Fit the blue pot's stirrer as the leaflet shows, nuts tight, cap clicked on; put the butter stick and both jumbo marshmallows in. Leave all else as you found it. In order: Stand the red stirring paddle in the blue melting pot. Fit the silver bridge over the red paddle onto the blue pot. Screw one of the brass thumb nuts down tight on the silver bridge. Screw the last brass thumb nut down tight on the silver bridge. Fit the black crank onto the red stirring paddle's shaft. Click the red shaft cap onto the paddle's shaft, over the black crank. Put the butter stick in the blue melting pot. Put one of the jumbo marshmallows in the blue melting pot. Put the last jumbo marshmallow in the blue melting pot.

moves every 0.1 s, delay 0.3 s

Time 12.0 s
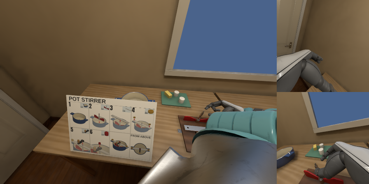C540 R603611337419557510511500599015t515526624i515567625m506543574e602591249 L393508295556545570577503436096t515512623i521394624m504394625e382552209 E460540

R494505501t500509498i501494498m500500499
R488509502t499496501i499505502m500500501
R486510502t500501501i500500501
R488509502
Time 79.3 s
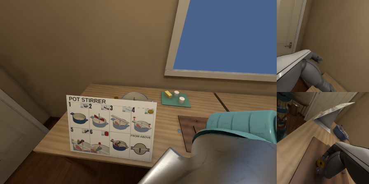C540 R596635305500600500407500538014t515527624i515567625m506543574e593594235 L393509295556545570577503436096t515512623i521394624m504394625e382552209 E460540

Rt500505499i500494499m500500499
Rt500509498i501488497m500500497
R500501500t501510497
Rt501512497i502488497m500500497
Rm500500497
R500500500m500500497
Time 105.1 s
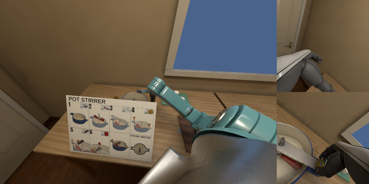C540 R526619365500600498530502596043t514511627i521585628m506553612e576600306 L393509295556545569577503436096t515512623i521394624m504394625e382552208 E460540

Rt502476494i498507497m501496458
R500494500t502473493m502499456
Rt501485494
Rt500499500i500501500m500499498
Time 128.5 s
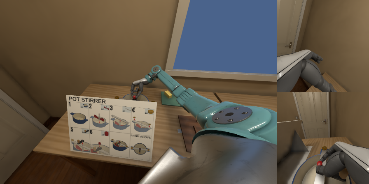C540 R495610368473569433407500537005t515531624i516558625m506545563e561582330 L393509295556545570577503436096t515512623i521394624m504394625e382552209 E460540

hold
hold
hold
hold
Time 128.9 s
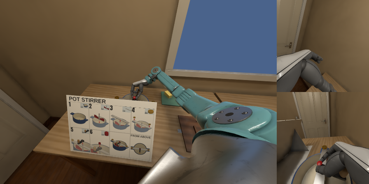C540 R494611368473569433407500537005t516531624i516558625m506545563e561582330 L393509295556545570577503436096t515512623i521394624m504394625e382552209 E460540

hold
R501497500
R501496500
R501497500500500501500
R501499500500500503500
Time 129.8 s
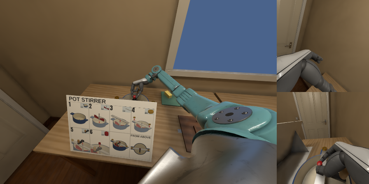C540 R495609368472568433407498537005t516531624i516558625m506545563e562583329 L393509295556545570577503436096t515512623i521394624m504394625e382552209 E460540

R500501500
R500503500500500501500
R500505500
R500505500
R500505500
R500506500
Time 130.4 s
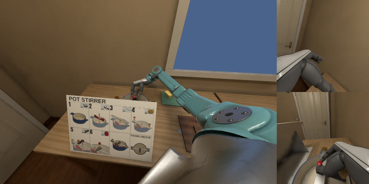C540 R495610368471568433407497537005t516531624i516558625m506545563e562583329 L393509295556545570577503436096t515512623i521394624m504394625e382552209 E460540

R500505500
hold
hold
Rt499507498i501494498
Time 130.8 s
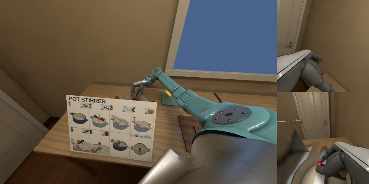C540 R495612368471568433407497537005t516531624i516558625m506545563e561584329 L393509295556545570577503436096t515512623i521394624m504394625e382552209 E460540

Rt500502500i500498500
Rt500499500i500501500
Rt500498500i500501500
Rt500498500i500502500
Rt500498500i500502500
Rt500498500i500502500
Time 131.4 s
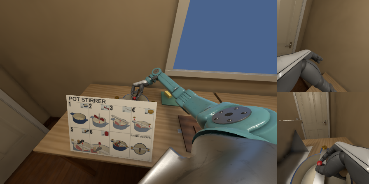C540 R495612368471568433407497537007t516530624i516559625m506545563e561584329 L393509295556545570577503436096t515512623i521394624m504394625e382552209 E460540

Ri500504500m500500502
Rt499500500i499504500m500497504
Ri499504500m500499507
R499498500t499500500m500500504
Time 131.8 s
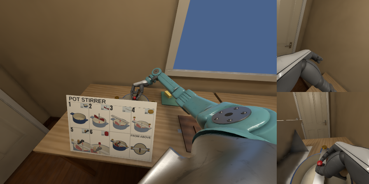C540 R495613368471568433407497537010t516528624i516561625m506545563e561584329 L393509295556545570577503436096t515512623i521394624m504394625e382552209 E460540

R499491500m500500503
R500485500501500499500t500503500i500497500m500500505
R500486500505500498500t500504500i500495500
R500490499509500496500
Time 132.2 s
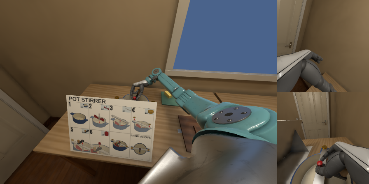C540 R495612368471568433407497537012t515528624i515566625m507543569e561583329 L393509295556545570577503436096t515512623i521394624m504394625e382552209 E460540

R499494498513500495500t500503500i501495500
R499495497516501493500t500503500i501495500
R499497497517501492500t500503500i501495500
R499497497518500492500t500503500i500495500
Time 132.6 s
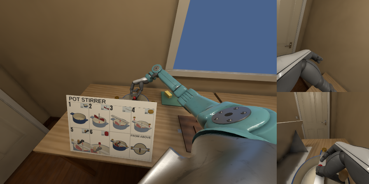C540 R495607368474575439407498537006t515531624i515562625m507543574e566582329 L393509295556545570577503436096t515512623i521394624m504394625e382552209 E460540

R499497497518500493500t500503500i500495500
R499497496517500493500t500503500i500495500
R499497496517500492500t500503501i501495500
R498498497518500492500t500504500
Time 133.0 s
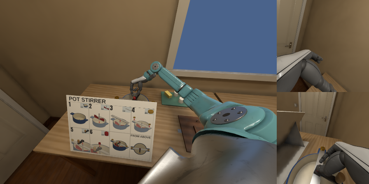C540 R495606368483590461407499537000t515535624i516556626m507543574e572581327 L393509295556545570577503436096t515512623i521394624m504394625e382552209 E460540

R498498497517500493500t500504500
R499499497515500494500t500506500
R500499498511500495500t500504499i500496499
R499500499507500497500t500505498i500495498m500500498
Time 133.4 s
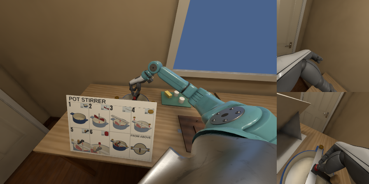C540 R494606367494599485407500537000t515538625i517551626m507543574e576579327 L393509295556545570577503436096t515512623i521394624m504394625e382552209 E460540

Rm500500497
R500501500501500500500m500500497
Ri501496499m500500497
hold
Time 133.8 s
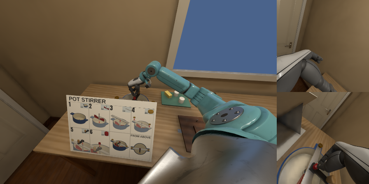C540 R494605367500600499407500537000t515539625i517551625m507543573e577578327 L393509295556545570577503436096t515512623i521394624m504394625e382552209 E460540

Rm500501498
R500502500
R501506500
R501509500t500504499i500497499m500500499
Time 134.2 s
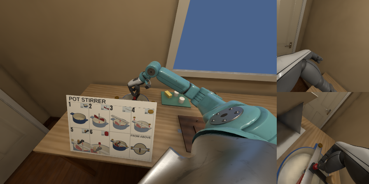C540 R494606367500600500407500537000t515540624i517551625m507543570e577578326 L393509295556545570577503436096t515512623i521394624m504394625e382552209 E460540

R501509500
R500507500
R500508500500500499500t501510497i502491497
R501511500t502516494i503486494m500500498
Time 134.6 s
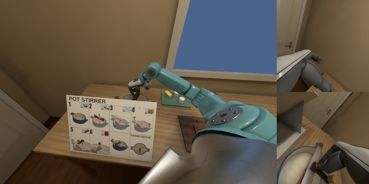C540 R495608367499600500407500537000t515539624i517550625m507544568e578579326 L393509295556545570577503436096t515512623i521394624m504394625e382552209 E460540

R501513500t501513496i502487495m500500497
R501514499t500508498i499492497m500500498
R501514499i496494497m500500501
hold
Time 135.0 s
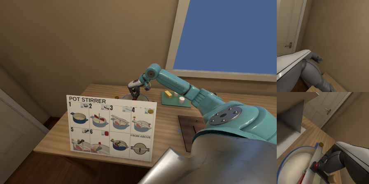C540 R494608368499600501407499537000t516539624i522549625m507544567e578579326 L393509295556545570577503436096t515512623i521394624m504394625e382552209 E460540

Rm500500502
hold
R502511500m500500501
R502503500
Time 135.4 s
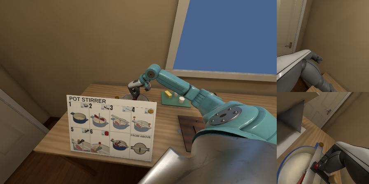C540 R494609368499600501407499537000t513539625i517548624m507544567e578579326 L393509295556545570577503436096t515512623i521394624m504394625e382552210 E460540

R502494501499501499500t503508498m500500501
R506484503500505499500t502500499i499503501m500500502
R511477505500509500500t501489500i498517503m500500504
R516482507500513500500t501482499i498527502m500500505
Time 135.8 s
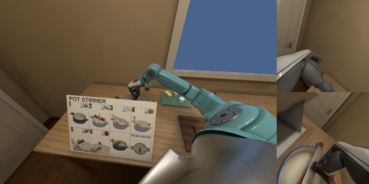C540 R495608367500600500407500537000t514538625i517548624m507544568e578579326 L393509295556545570577503436096t515512623i521394624m504394625e382552209 E460540

R520491510500517500500t501483500i499519500
R523496512500519499500i499515498
R523496512500520499500t500495500
R523496511500520499500
